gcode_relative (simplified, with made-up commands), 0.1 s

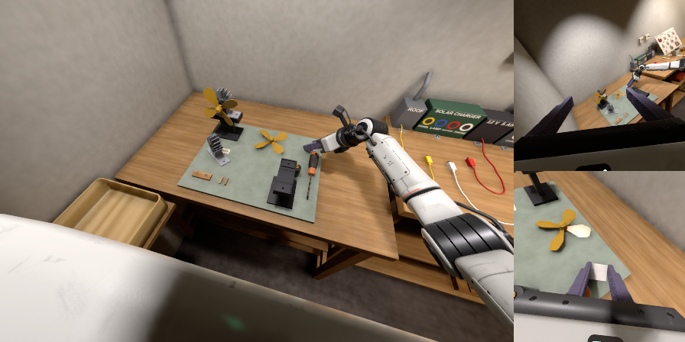R 701 -57 29, 44 47 -77, 72 -69 0, 39. L 207 439 525, 87 -39 -30, -46 -87 -20, 128. Base. Head 15 53. Camera 141 19 551, 58 16 -80, 26 -97 0

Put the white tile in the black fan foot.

T1 G91 G1 X-0.6 Y0.0 Z6.9 A0.0 B-0.2 C-0.3 S28.7
